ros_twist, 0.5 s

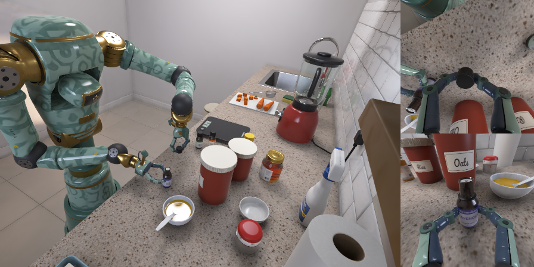R 375 20 36, 96 19 -23, 19 -98 0, 19, tips 0 -14 94, 0 16 96. L 360 128 69, 0 0 -100, 42 91 -1, 14, tips 0 11 95, 0 -15 95. Camera 664 -379 520, -35 76 -54, 88 47 9

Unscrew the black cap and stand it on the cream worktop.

right_twist: {linear: {x: 0.001, y: 0.001, z: -0.003}, angular: {x: 0.00, y: 0.00, z: 0.00}}
right_gripper: {position: 0.005}
right_thumb: {thumb_x: 0.000, thumb_y: 0.000, thumb_z: 0.002}
right_index: {index_x: 0.000, index_y: 0.001, index_z: -0.003}
left_twist: {linear: {x: -0.001, y: 0.002, z: -0.105}, angular: {x: 0.01, y: 0.00, z: -0.31}}
left_gripper: {position: 0.000}
left_thumb: {thumb_x: 0.000, thumb_y: 0.000, thumb_z: 0.000}
left_index: {index_x: 0.000, index_y: 0.000, index_z: 0.000}
